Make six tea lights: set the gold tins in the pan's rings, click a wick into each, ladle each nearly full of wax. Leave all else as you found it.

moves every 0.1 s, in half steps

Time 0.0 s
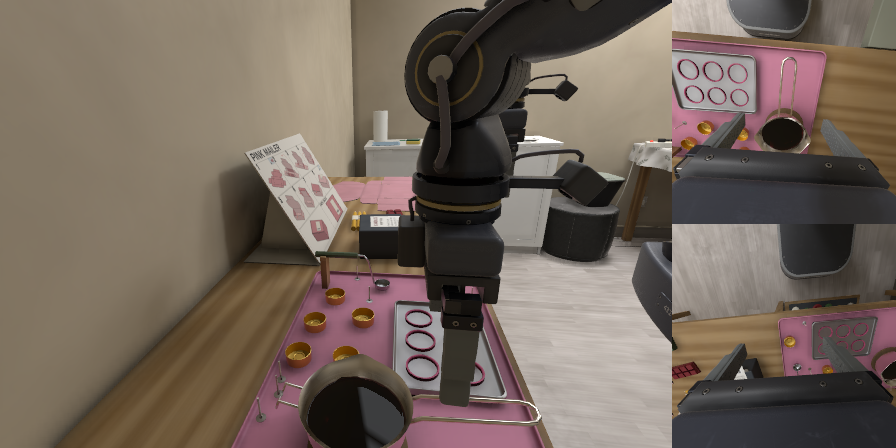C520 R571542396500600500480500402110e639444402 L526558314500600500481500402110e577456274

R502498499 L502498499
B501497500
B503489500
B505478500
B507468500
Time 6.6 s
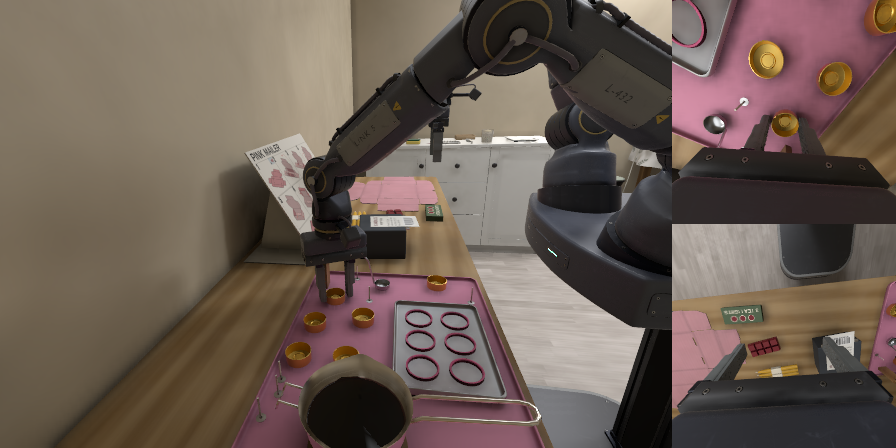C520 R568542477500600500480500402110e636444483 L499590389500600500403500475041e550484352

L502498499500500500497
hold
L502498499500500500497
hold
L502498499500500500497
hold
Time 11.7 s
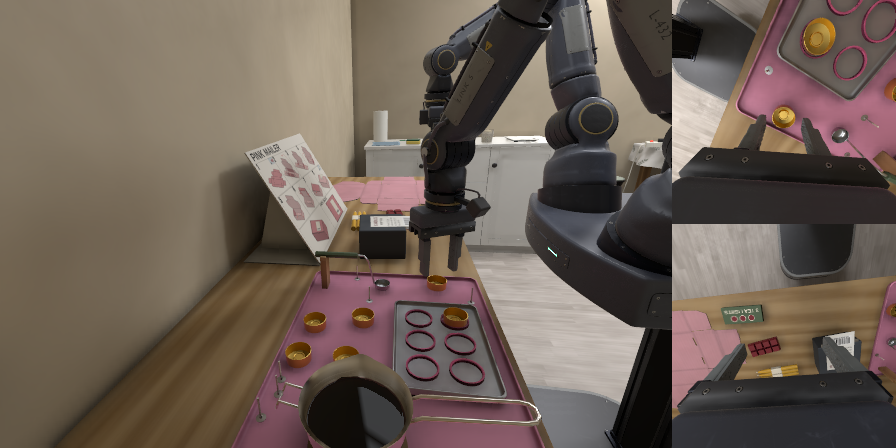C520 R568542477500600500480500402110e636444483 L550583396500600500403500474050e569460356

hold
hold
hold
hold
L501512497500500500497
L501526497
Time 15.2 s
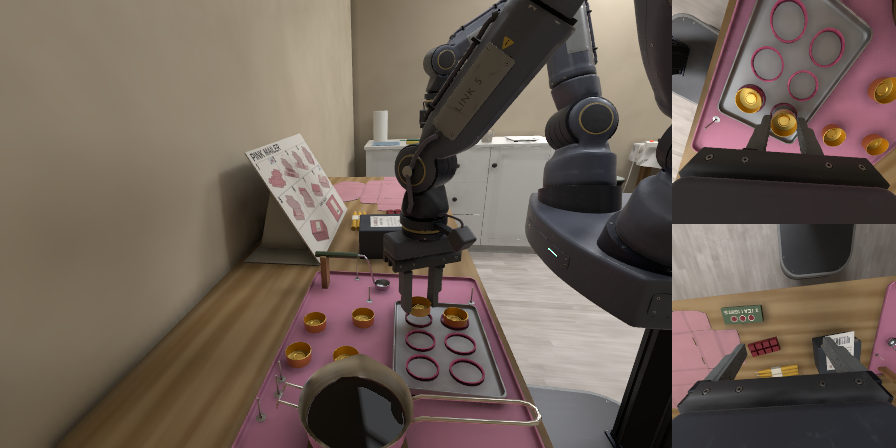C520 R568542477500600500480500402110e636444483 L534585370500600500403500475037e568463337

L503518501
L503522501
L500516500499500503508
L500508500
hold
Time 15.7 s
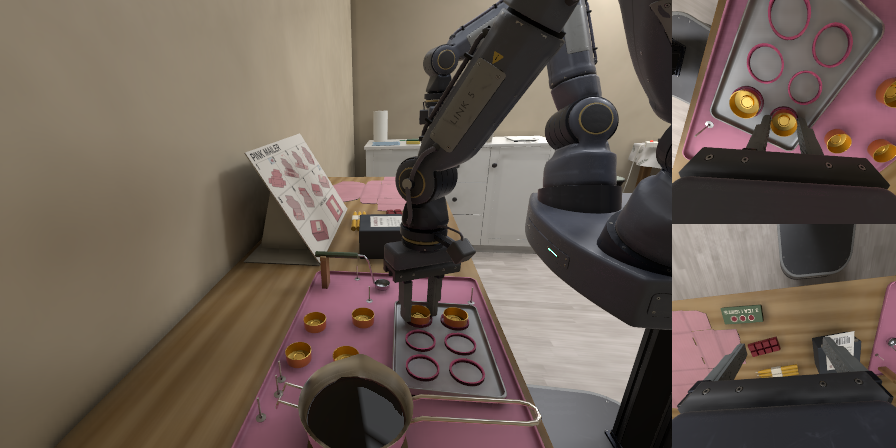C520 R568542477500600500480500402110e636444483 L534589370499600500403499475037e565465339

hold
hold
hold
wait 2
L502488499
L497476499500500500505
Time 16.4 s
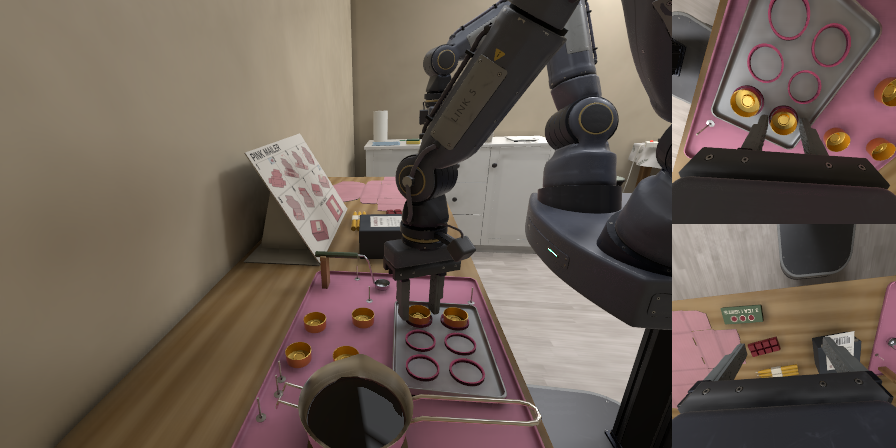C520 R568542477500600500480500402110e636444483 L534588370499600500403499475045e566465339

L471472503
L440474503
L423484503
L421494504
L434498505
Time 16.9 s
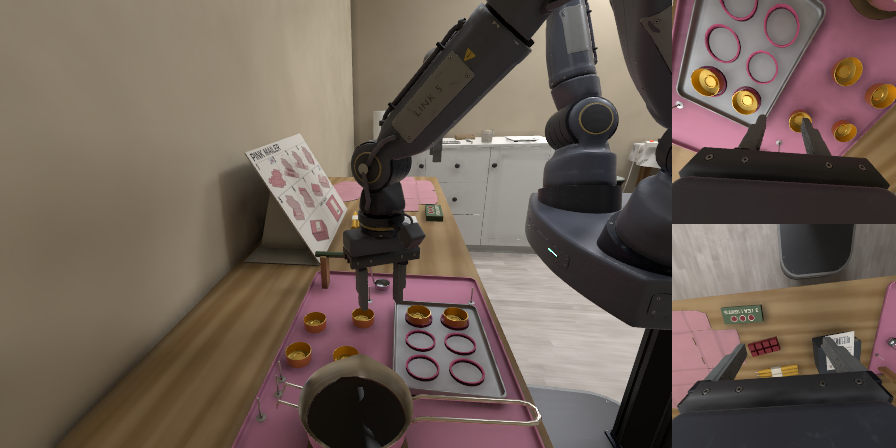C520 R568542477500600500480500402110e636444483 L518583371500600500403500475050e562468338

L454498504
L474498500
L487498499
hold
L500498500
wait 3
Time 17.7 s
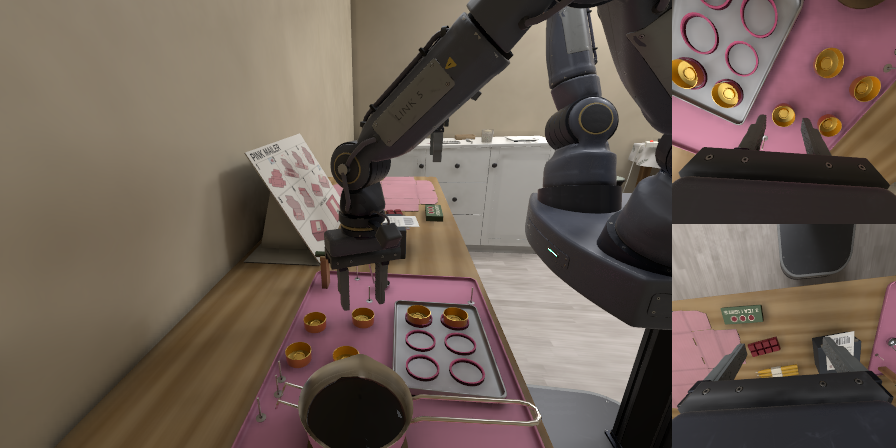C520 R568542477500600500480500402110e636444483 L511583371500600500403499475050e560472339

L503512501500500500497
L503526501
L500532500
L502530499
L502516499502500499497
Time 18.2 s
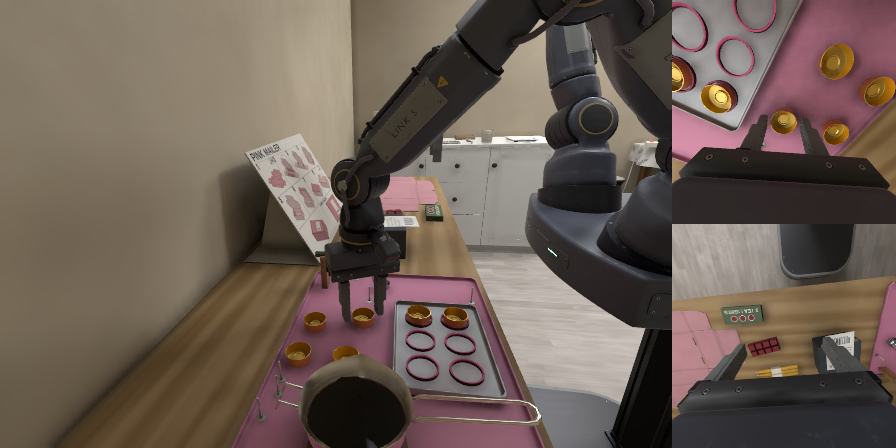C520 R568542477500600500480500402110e636444483 L511589371500600500403500475047e557475340

hold
hold
L503498501498500501497
hold
L503498501500500500497
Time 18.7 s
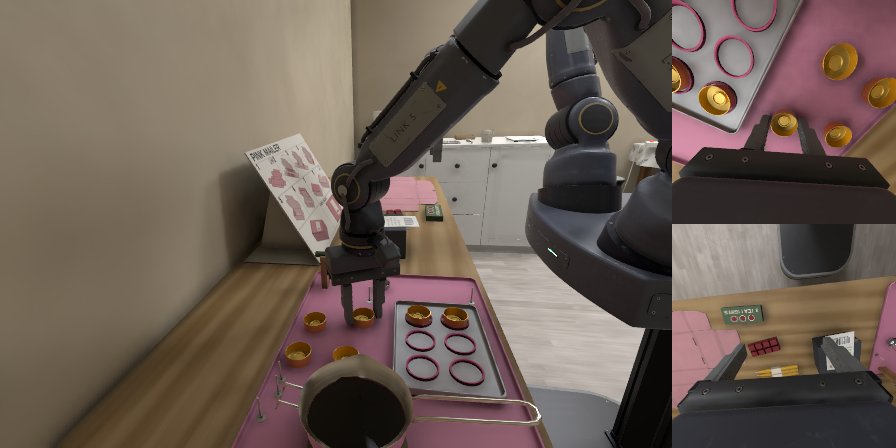C520 R568542477500600500480500402110e636444483 L511590371500600500403500475041e556476340

L502498499
L500498500500500500497
hold
L502500499500500500497
hold
hold
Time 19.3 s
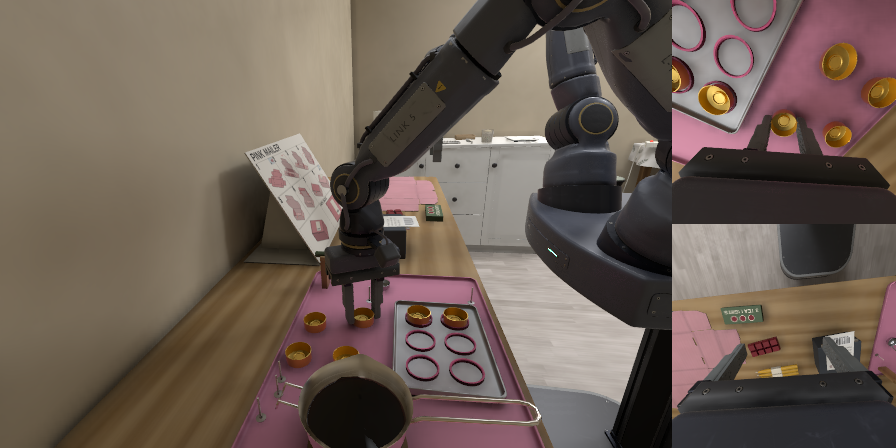C520 R568542477500600500480500402110e636444483 L511590371500600500403500475035e556476340

hold
L502486499
L507474496
L530474480
L556480461
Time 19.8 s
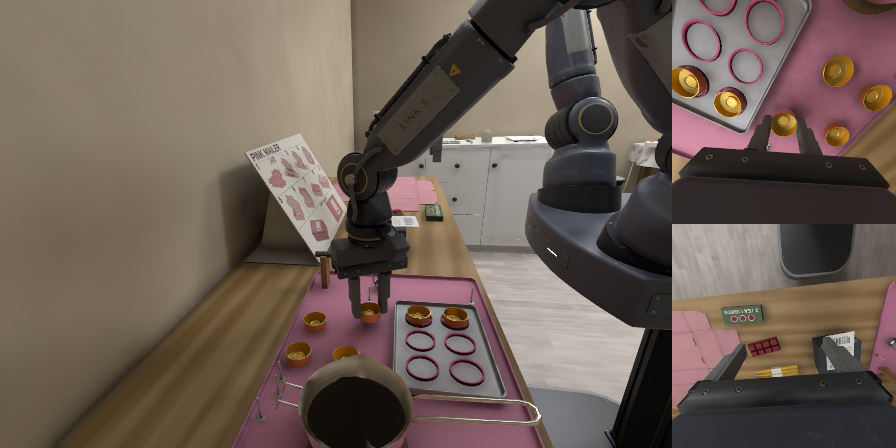C520 R568542477500600500480500402110e636444483 L513586369500600500403500475035e559472338

L570486447
L574494444
L561498458
L544498469
L526498481
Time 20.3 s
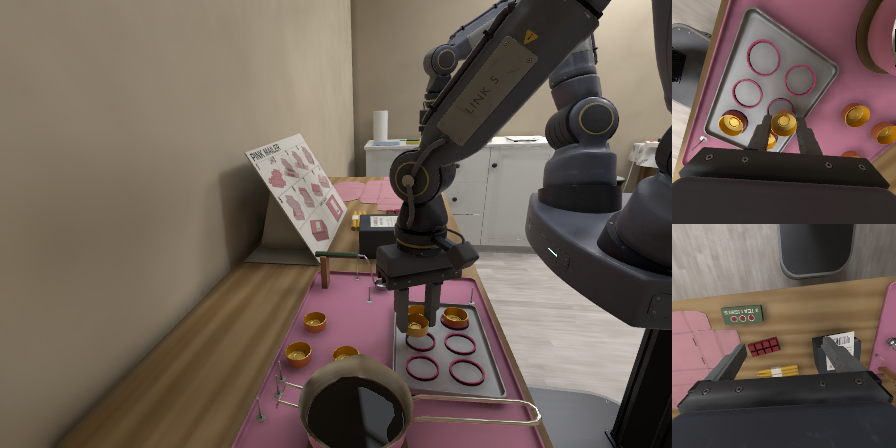C520 R568542477500600500480500402110e636444483 L530585357500600500403500475035e570464331

L515500490
hold
hold
L502498499
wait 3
L503508501
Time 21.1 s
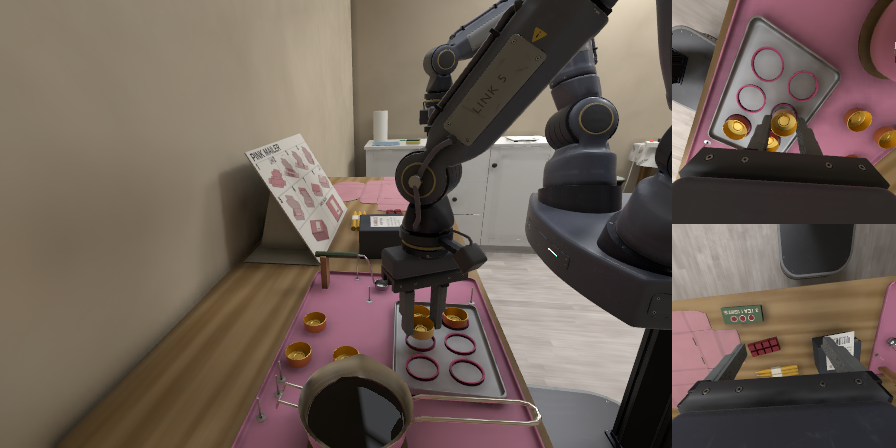C520 R568542477500600500480500402110e636444483 L532585356500600500403500475035e571463330

L503518501
L502520499
L500516500501500502510
L502510499
hold
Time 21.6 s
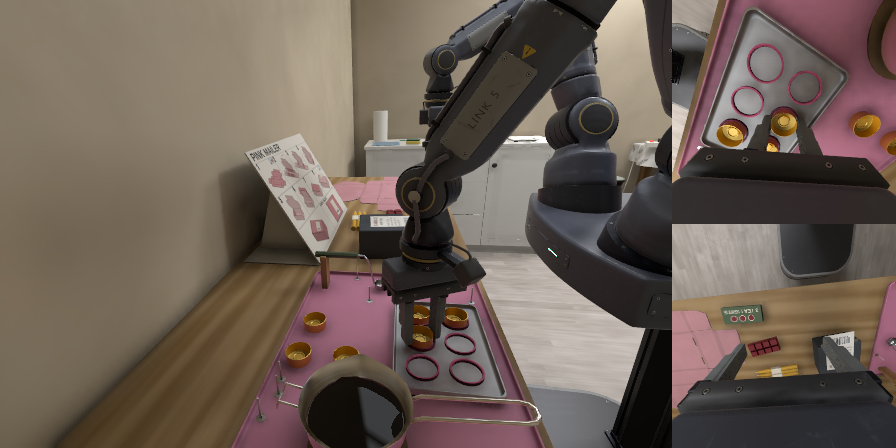C520 R568542477500600500480500402110e636444483 L532589356500600500403500475035e568465331

hold
hold
hold
L501498502
hold
hold
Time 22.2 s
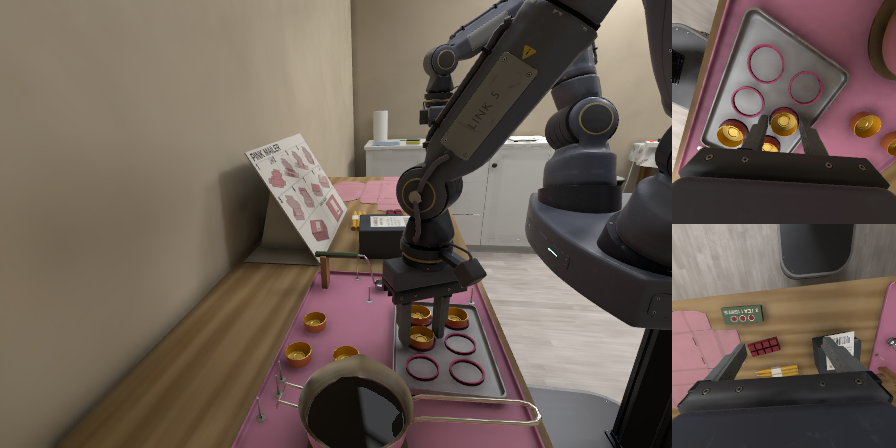C520 R568542477500600500480500402110e636444483 L532589356500600500403500475045e568465331

hold
L500484500
L492470503500498500505
L462470511500492500500
L427478524500486500500
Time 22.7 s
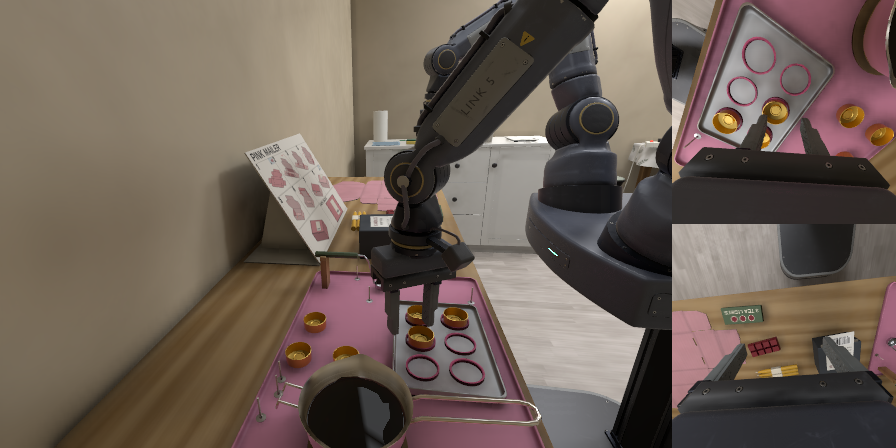C520 R568542477500600500480500402110e636444483 L526584358500600500404500471050e569464331

L408488532500484500500
L400494534500482500500e450546523
L399498535500482500500
L402498533500482500500
L420498528501486502500
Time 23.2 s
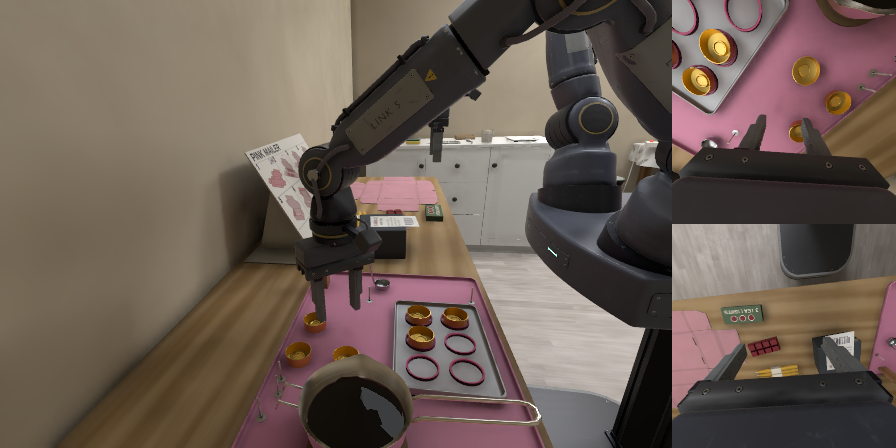C520 R568542477500600500480500402110e636444483 L498583367501600500411501455050e556477338

L439498521499490503500
L460498512499492503500
L480498506
L492498503500498500500
hold
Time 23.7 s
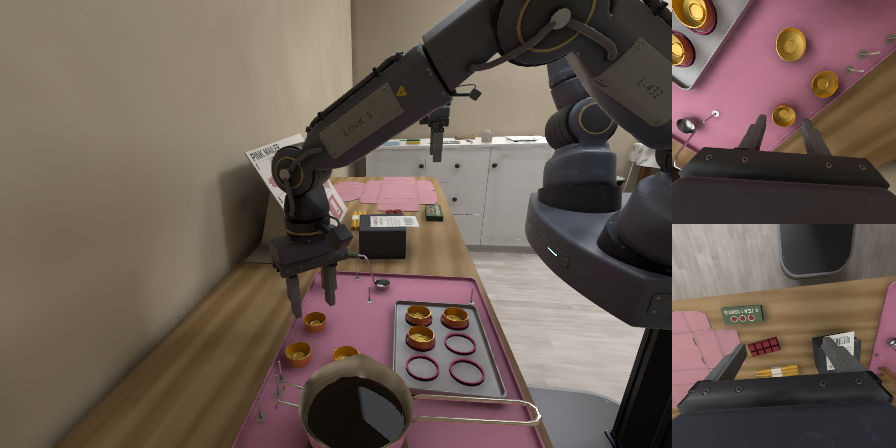C520 R568542477500600500480500402110e636444483 L491583369501600500413500451050e551483342

hold
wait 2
L502512499500500500497
L503526501
L503532501
L502528499499500503500
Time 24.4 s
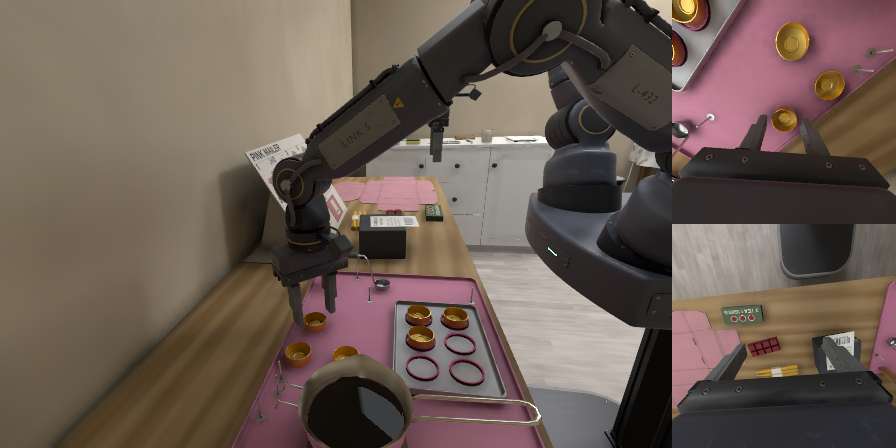C520 R568542477500600500480500402110e636444483 L491588369501600500413501451047e550485343

L502516499499500503497
hold
hold
L502498499500500500497
hold
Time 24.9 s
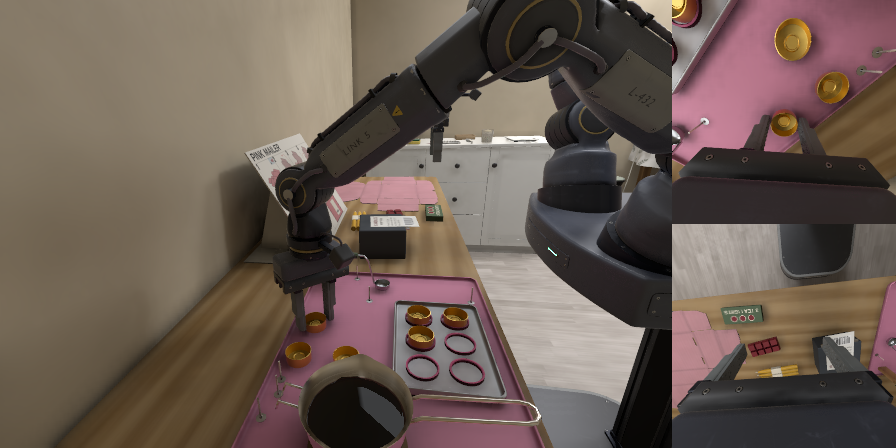C520 R568542477500600500480500402110e636444483 L491590369500600500413499451041e550486343

L502498499500500500497
hold
L501498502500500500497
hold
L503498501500500500497
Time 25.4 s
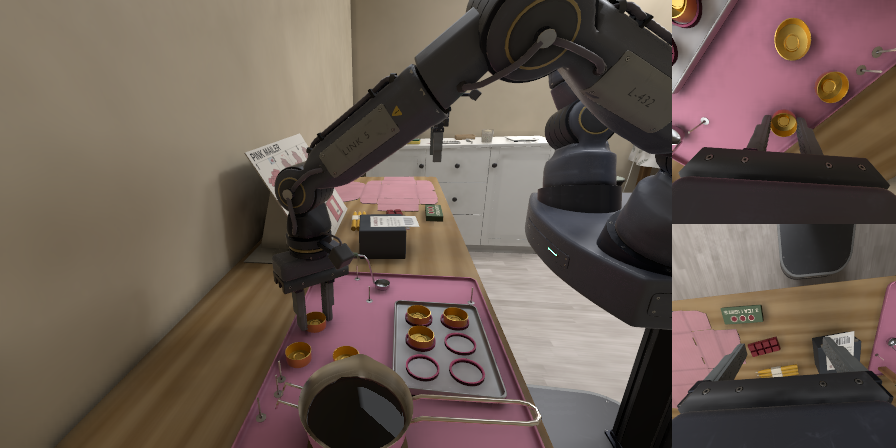C520 R568542477500600500480500402110e636444483 L491590369500600500413500451036e549486343

L502498499
hold
hold
L502486499
L506472498
L531464492
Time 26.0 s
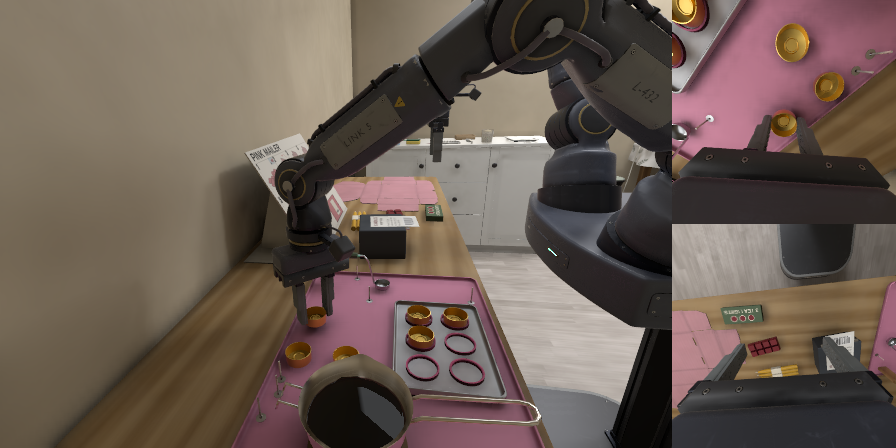C520 R568542477500600500480500402110e636444483 L492586369500600500413500451035e551484343

L560466482
L582478475
L594492472
L598498471
L596498471
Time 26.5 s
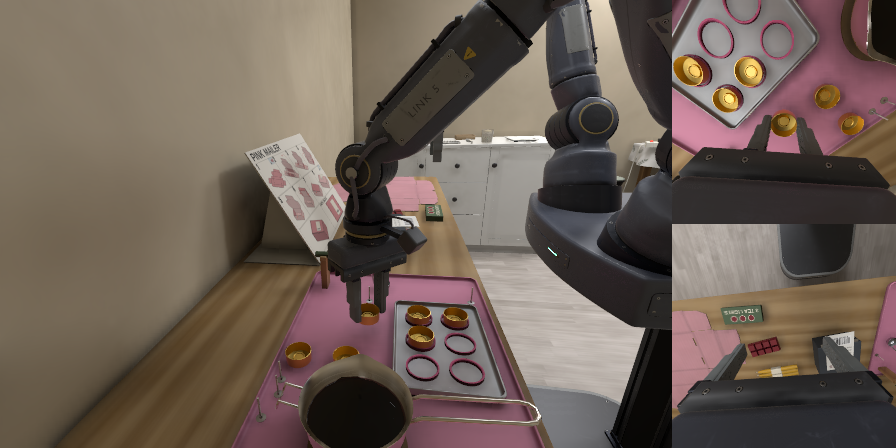C520 R568542477500600500480500402110e636444483 L515583362499600500413499451035e562469336

L597498470502500499500
L597500470
L596500471
L593500475
L575502479
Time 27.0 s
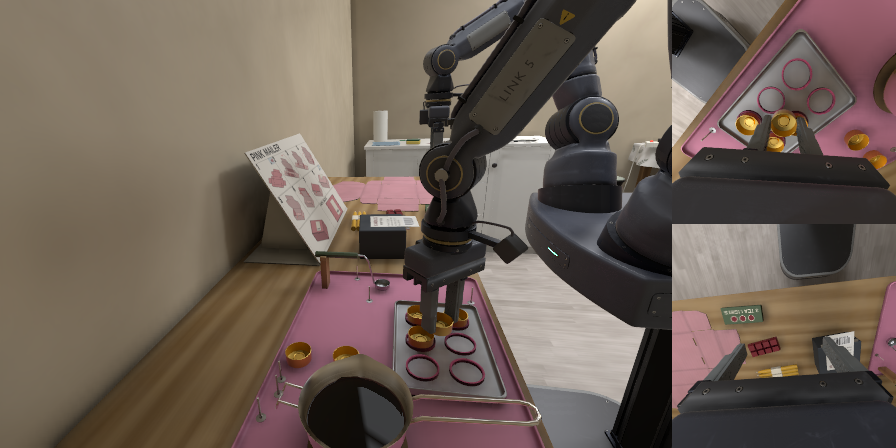C520 R568542477500600500480500402110e636444483 L541583355499600500413500451035e575459331

L552506485
L528508491
L514508496
hold
hold
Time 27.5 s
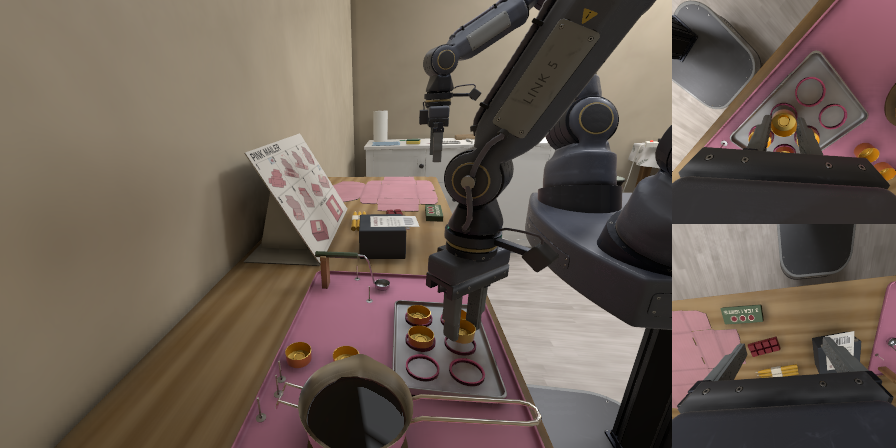C520 R568542477500600500480500402110e636444483 L546585353500600500413500451035e577457331

hold
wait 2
L503510501
L503518501
L502520499
L502516499500500500510
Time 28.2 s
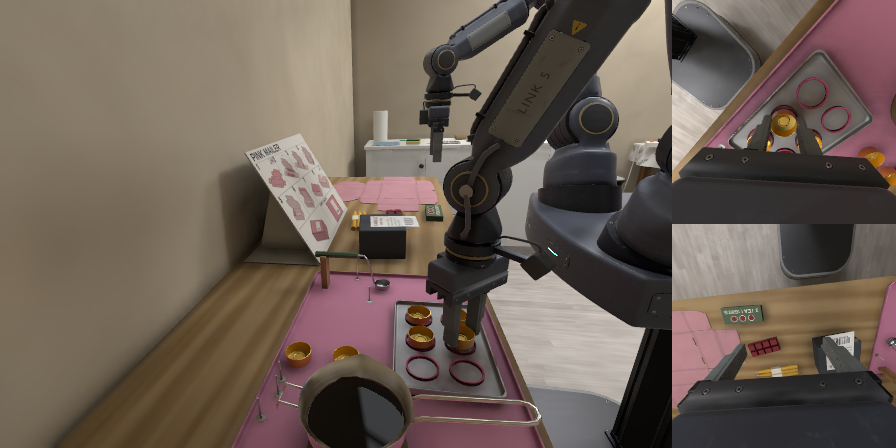C520 R568542477500600500480500402110e636444483 L546588353500600500413500451035e574459332

L502508499
hold
L502500499
hold
hold
hold
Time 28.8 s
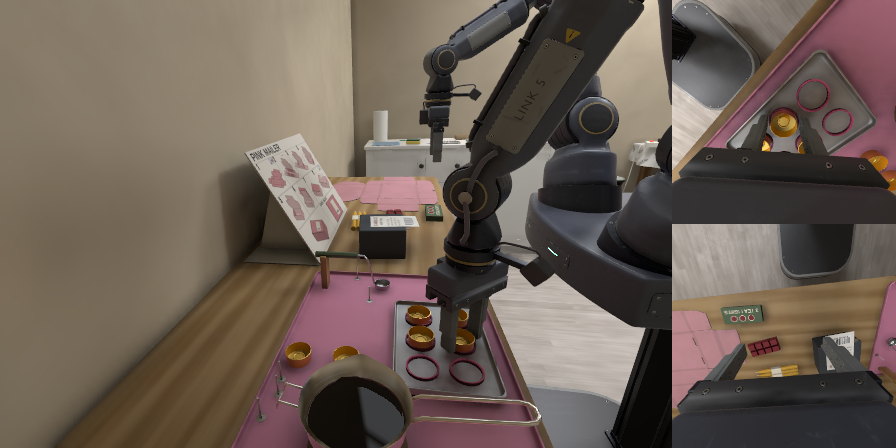C520 R568542477500600500480500402110e636444483 L546589353500600500413500451045e573460332

L500484500500498500500
L496470501500494500505
L468472499500482500500
L440478499500472500500
L427488498500466500500
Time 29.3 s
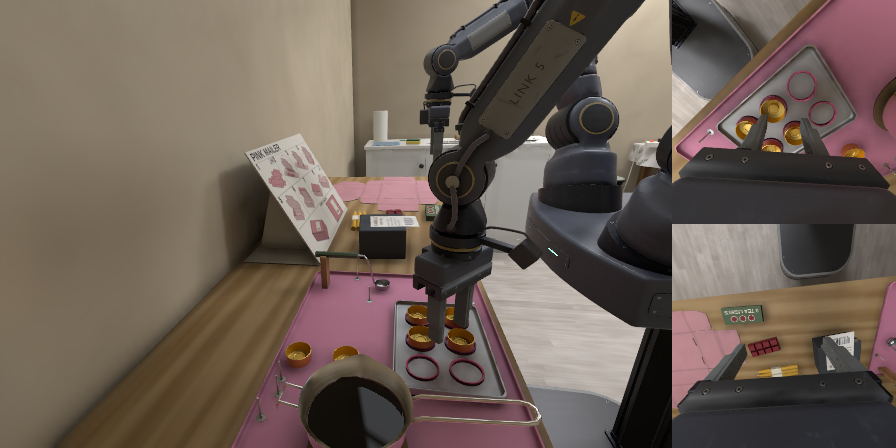C520 R568542477500600500480500402110e636444483 L539584353500600500420500440050e575459331

L423494496500464500500
L421496497498464501500e467528505
L421498497498464501500e466530506
L421500497501464502500e464530511
L421498497501464502500e465532516
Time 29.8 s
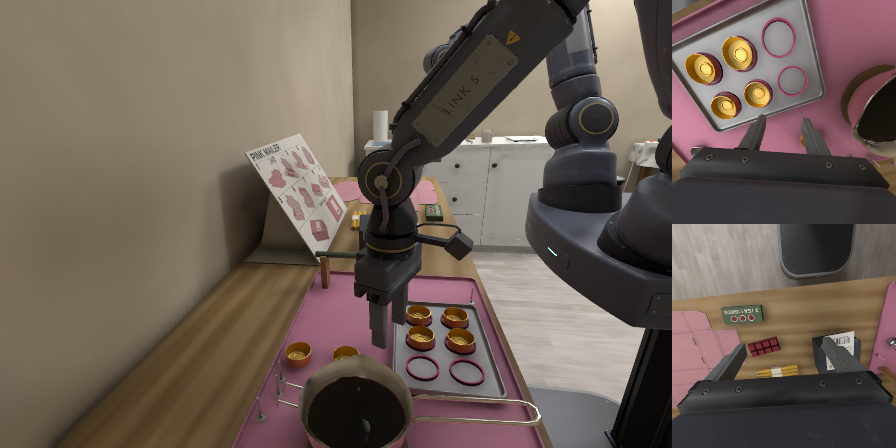C520 R568542477500600500480500402110e636444483 L517583352500600500445500416050e566466333

L421498497500464500500e463536517
L421498497498466501500e463538517
L418498496499464503500
L424498497501466502500
L433498496500468500500
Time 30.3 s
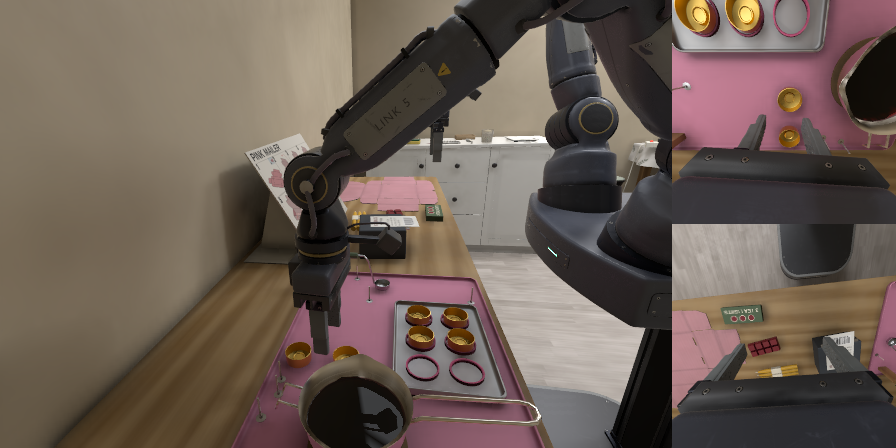C520 R568542477500600500480500402110e636444483 L495583351500600500476500403050e556477338

L446500497500474500500
L464500500499484503500
L483498499499492503500
hold
L499498498500498500500
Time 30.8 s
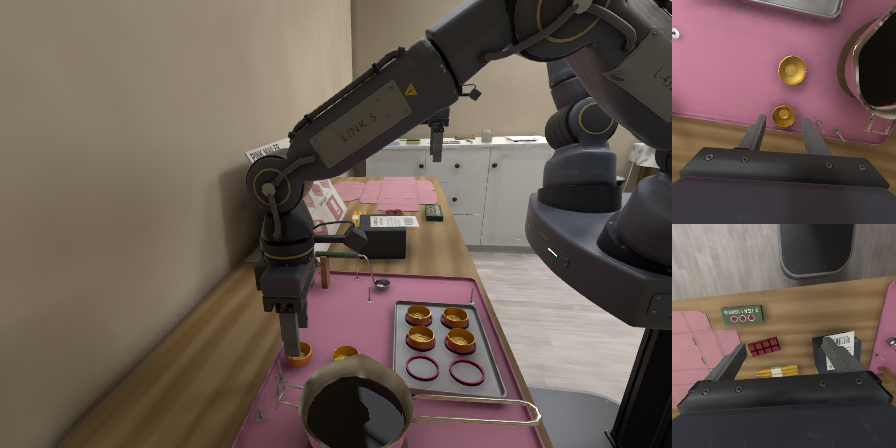C520 R568542477500600500480500402110e636444483 L486583350500600500490500400050e552483340

hold
hold
hold
L502512499500500500497
L502526499
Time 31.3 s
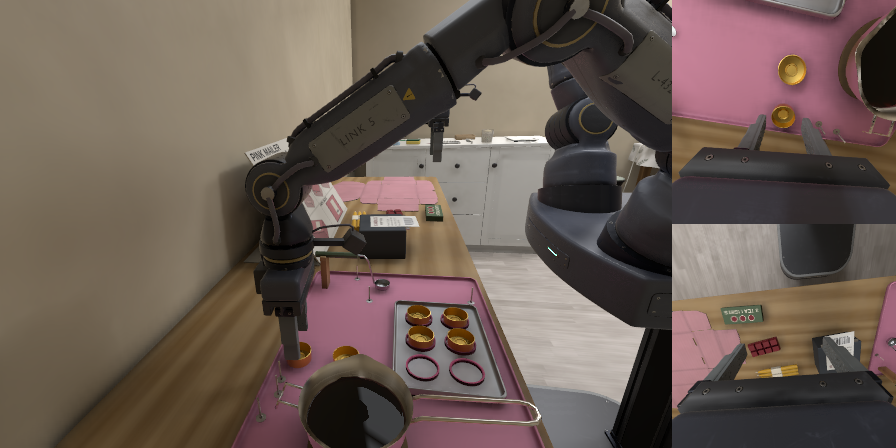C520 R568542477500600500480500402110e636444483 L485584350500600500491500400050e551484340

L502530499
L501528502
L500516500500500500497
hold
hold
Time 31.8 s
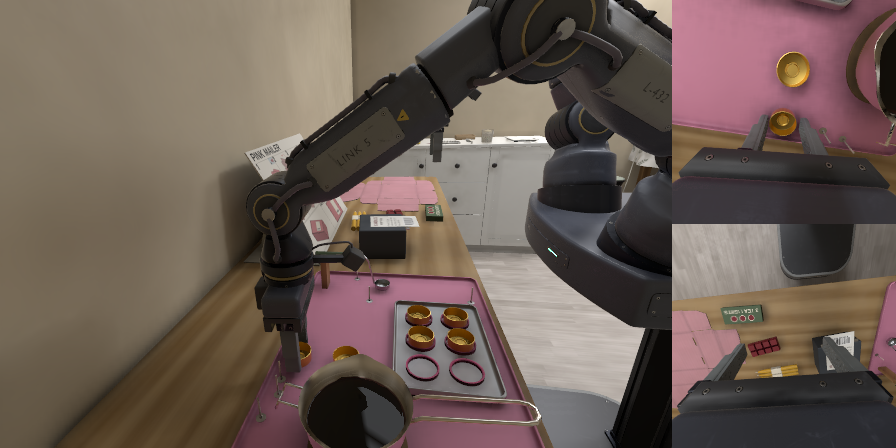C520 R568542477500600500480500402110e636444483 L485590350500600500491500400044e549487341

L503498501501502502497
hold
L503498501500500500497
hold
L502498499500500500497
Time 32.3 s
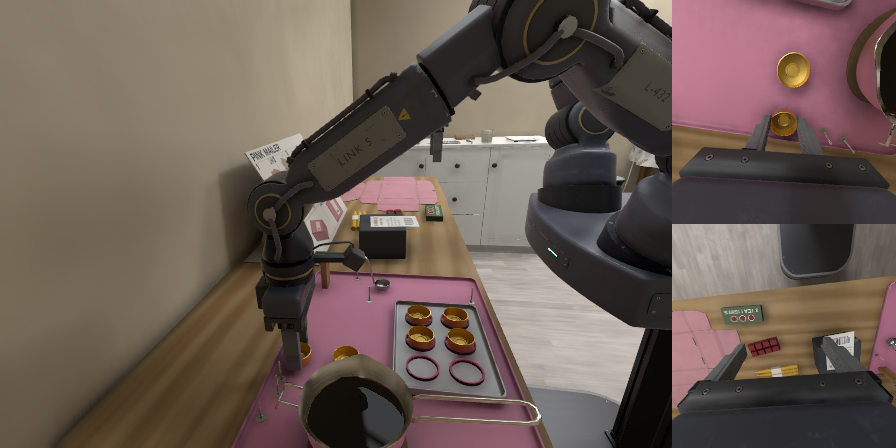C520 R568542477500600500480500402110e636444483 L485590350500600500490500400037e550487340

hold
L502498499498500501497
hold
L503498501500500500500
hold
hold
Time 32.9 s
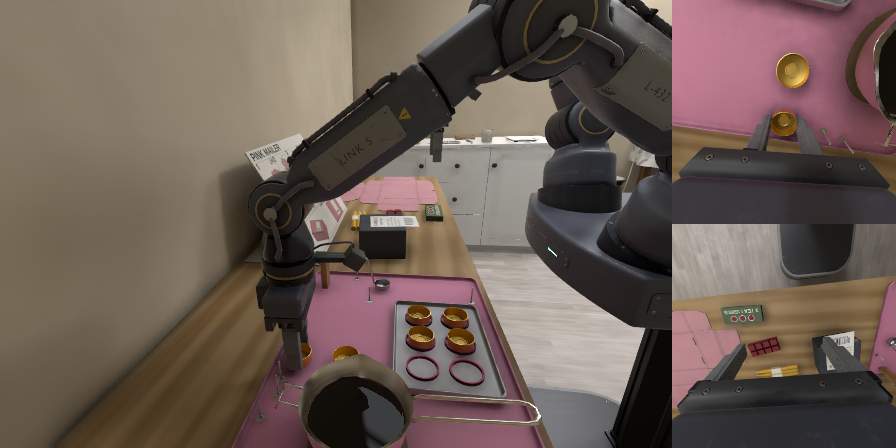C520 R568542477500600500480500402110e636444483 L485590350500600500490500400036e550487341

L501486502
L504470499
L526452495
L551442490
L577456486
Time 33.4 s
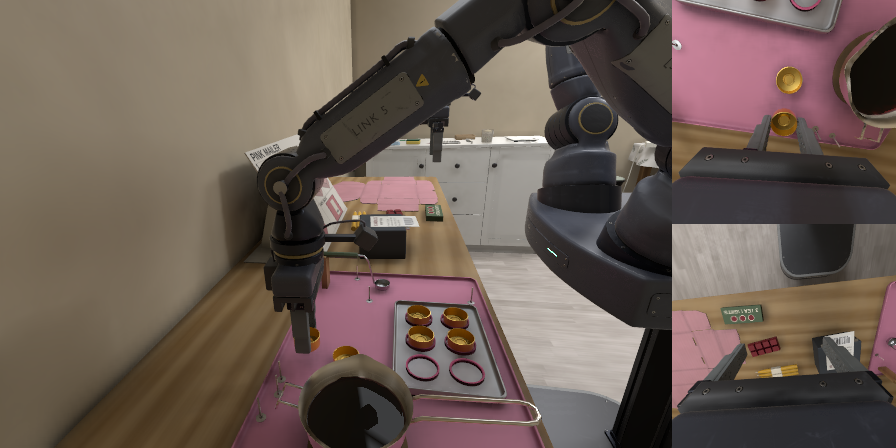C520 R568542477500600500480500402110e636444483 L489583349500600500490500400036e555478339

L593478482
L601492482
L605498481
L601504482
L595512481
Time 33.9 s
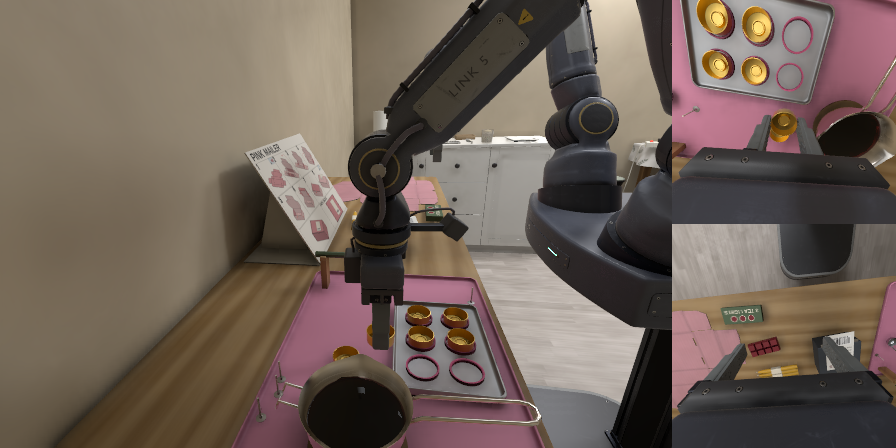C520 R568542477500600500480500402110e636444483 L515579345499600500490500400036e570462334

L574520485
L549526491
L526522495
L511514498
L503506501
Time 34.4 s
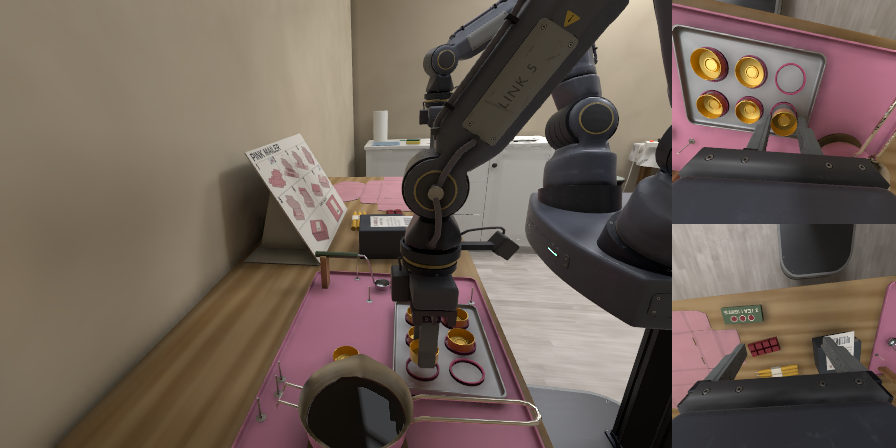C520 R568542477500600500480500402110e636444483 L529584342500600500490500400036e572461332

hold
hold
hold
hold
L500508500
L500518500
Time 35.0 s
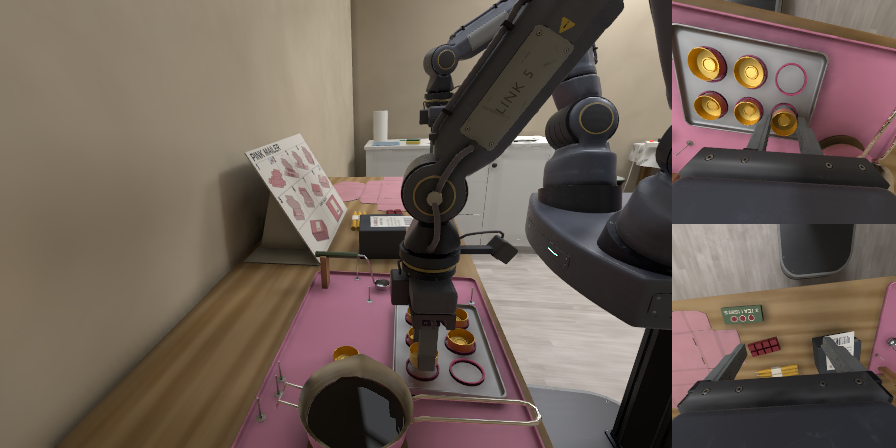C520 R568542477500600500480500402110e636444483 L529586342500600500490500400036e571461333

L500520500
L500516500500500500509
L503508501
L503502501
hold
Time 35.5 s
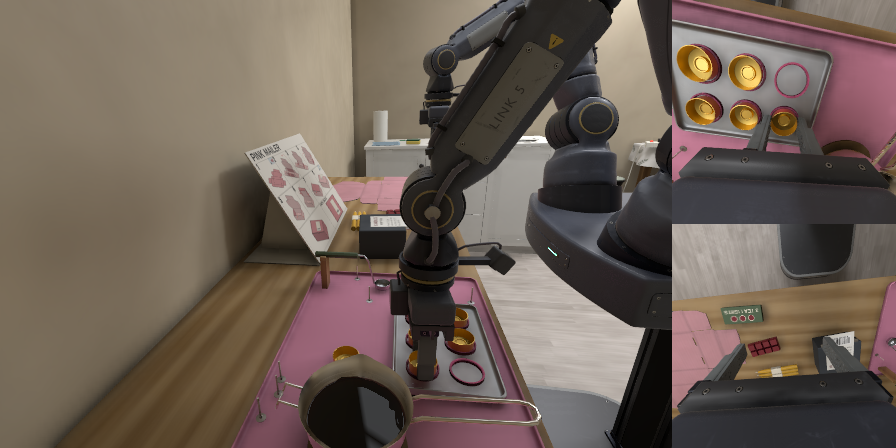C520 R568542477500600500480500402110e636444483 L529589342500600500490500400043e569464333

hold
hold
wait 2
L500486500
L498472501500500500505
L488452503
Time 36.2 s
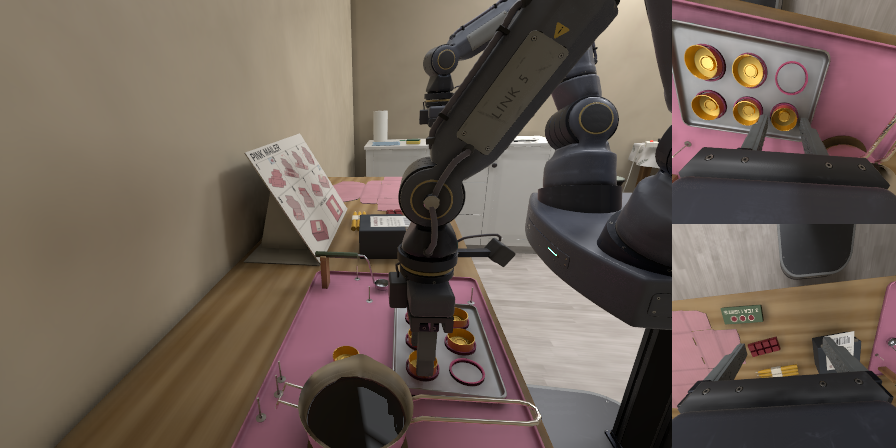C520 R568542477500600500480500402110e636444483 L529587342500600500490500400045e570462333

L468440506
L443452511
L421476514
L413498517
L422512516
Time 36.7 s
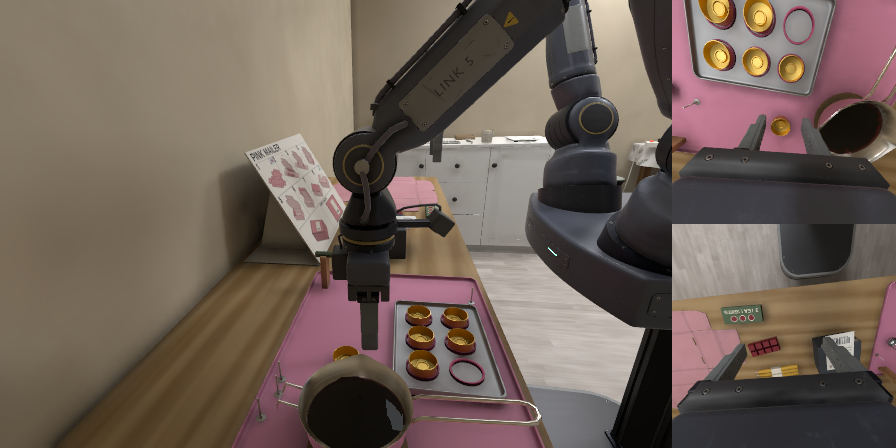C520 R568542477500600500480500402110e636444483 L511577345501600500490500400050e567465335

L446522512
L470526505
L488520500
L497510499
L502504499
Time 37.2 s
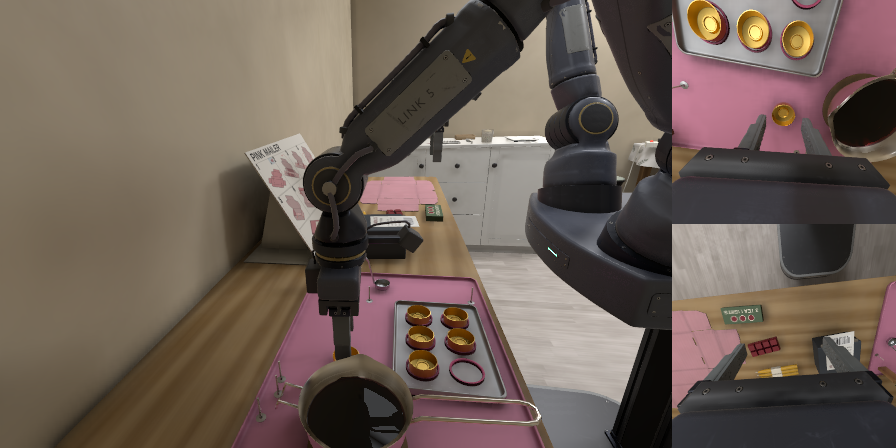C520 R568542477500600500480500402110e636444483 L503583347500600500490500400050e560472337

hold
hold
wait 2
L503512501501500502497
L503526501
L503532501
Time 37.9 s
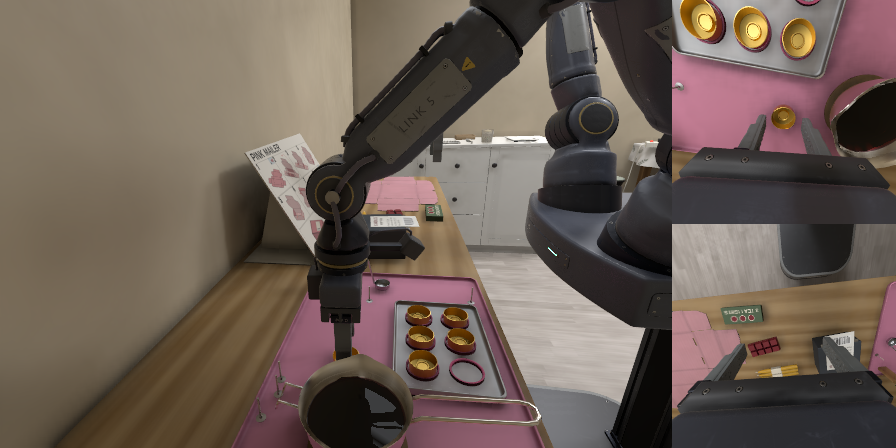C520 R568542477500600500480500402110e636444483 L503585347500600500490500400050e559473337

L503528501500500500497
L503516501
hold
hold
L503498501500500500497
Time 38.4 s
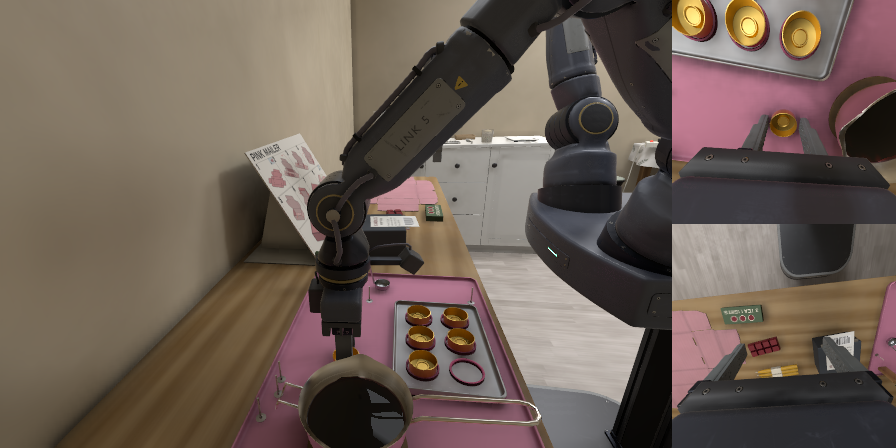C520 R568542477500600500480500402110e636444483 L503590347500600500490500400044e557475337

hold
L501498502500500500497
L500498500
L502498499500500500497
hold
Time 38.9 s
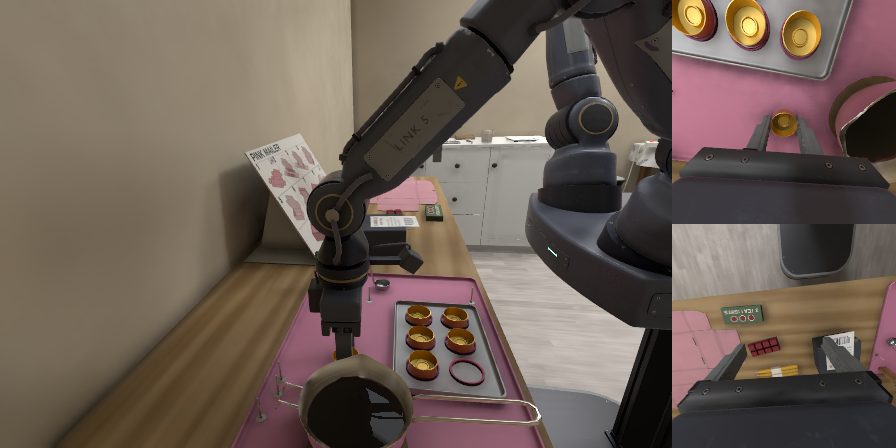C520 R568542477500600500480500402110e636444483 L503590347500600500490500400036e557475337

hold
hold
L503484501
L507468500
L537462495
